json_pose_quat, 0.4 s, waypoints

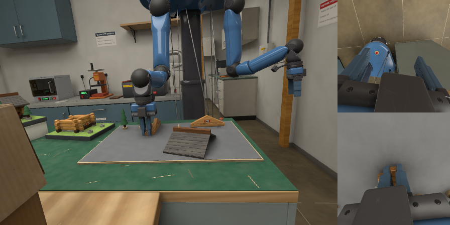R 454 -345 22, 1 0 -100, -22 -98 0, 13. L 352 406 110, 7 5 -100, 88 -47 4, 94. Base. Camera 1175 -316 271, -97 9 -23, 11 99 -7
{"right": {"position": [0.454, -0.345, 0.022], "rotation": [0.002, -0.994, 0.109, -0.003], "gripper": 0.013}, "left": {"position": [0.352, 0.406, 0.110], "rotation": [0.003, -0.856, -0.515, -0.043], "gripper": 0.094}, "base": [0.000, 0.000, 0.000]}

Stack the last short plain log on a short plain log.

{"right": {"position": [0.453, -0.350, 0.023], "gripper": 0.000}}
